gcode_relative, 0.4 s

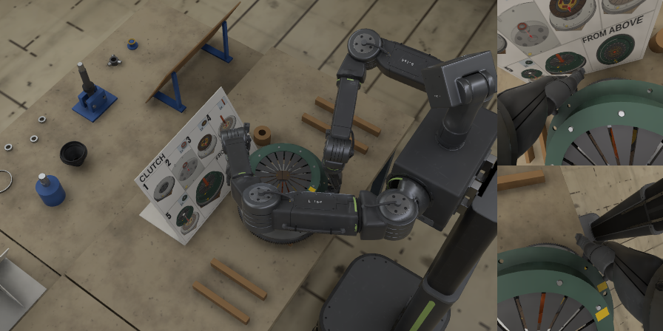R 351 63 188, 57 29 -77, -68 -36 -64, 0, tips 54 80 67, 20 68 88, 4 70 93, -11 67 90, -27 58 77. L 532 160 184, -57 -30 -77, -68 -35 64, 0, tips 54 -80 67, 20 -67 88, 4 -71 93, -11 -67 89, -26 -58 76. Base. Camera -35 920 1752, 32 -42 -85, -82 -58 -2

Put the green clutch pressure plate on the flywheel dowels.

T1 G91 G1 X-1.3 Y-1.6 Z-23.9 A0.4 B-0.4 C-0.5 S0.0
T1 M100 (ring) -0.7 -0.7 -1.0
T2 G91 G1 X-0.2 Y-2.7 Z-21.6 A0.0 B-0.5 C-0.5 S0.0
T2 M100 (index) 0.4 -0.9 0.6
